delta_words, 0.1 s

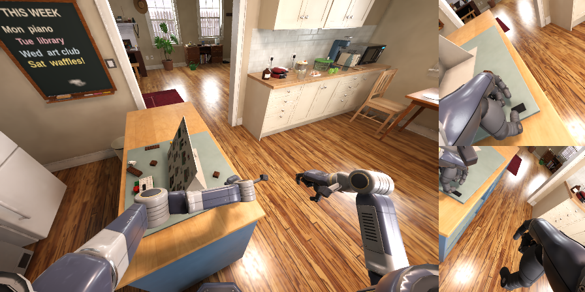R 353 541 334, 0 100 0, -31 0 95, 40, tips 15 9 116, 15 84 117, 6 44 75, -10 40 66, -22 39 59. L 94 656 409, 18 98 8, 40 0 -91, 15, tips 17 -26 107, 17 -69 108, 6 -43 74, -10 -41 66, -21 -39 60. Base. Camera 1555, 0 66 75, 100 0 0

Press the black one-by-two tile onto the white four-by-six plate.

R right 0 open 1t500500500m500500500r500500500l500500500 L right 1 down 18 close 1t500500500i500500500m500500500r500500500l501500500
